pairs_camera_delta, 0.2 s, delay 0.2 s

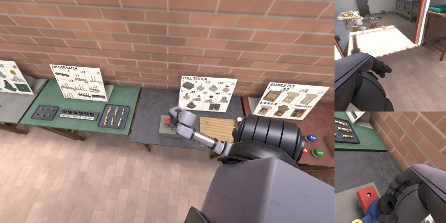R 42 49 837, -1 46 89, -46 -79 41, 37, tips 15 22 124, 23 73 125, 5 74 125, -13 68 122, -33 69 109. L -229 620 546, -49 25 83, 18 -91 38, 96, tips 15 12 123, 26 -105 124, 5 -106 125, -16 -106 122, -40 -102 103. Base. Head -59 63. Camera 1748, 0 -45 -89

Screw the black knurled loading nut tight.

R: position x=-1 y=+0 z=+1 rotation rx=+0.6 ry=+26.2 rz=+49.1 grip=-15 thumb thumb_x=+3 thumb_y=+19 thumb_z=-5 index index_x=-1 index_y=-11 index_z=-2 middle middle_x=+0 middle_y=-7 middle_z=-1 ring ring_x=+0 ring_y=+0 ring_z=+0 little little_x=+0 little_y=+0 little_z=+0 | L: position x=+0 y=+0 z=+0 rotation rx=+0.1 ry=+0.1 rz=+0.0 | base forward=+0 left=+0 turn_left=+0.0 | head pan=+0.1 tilt=+0.0
